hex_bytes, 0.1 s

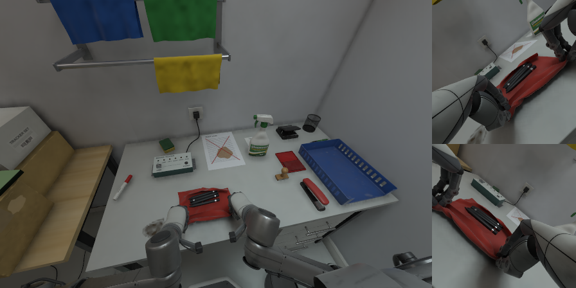R 71 652 290, -5 99 14, -33 -14 93, 0, tips 16 37 134, 23 50 134, 7 52 135, -11 51 131. L -124 652 242, -1 99 13, 6 13 -99, 0, tips 18 -44 132, 25 -59 135, 7 -59 135, -11 -54 132. Base. Head -11 43. Camera 1412, 0 68 73, 100 0 0

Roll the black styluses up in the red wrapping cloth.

7F085480B800800800FFF8008008008008008008008008008008008007F77AA80A800800800FFF8008008008008008008008008008008008007A58007FE800800
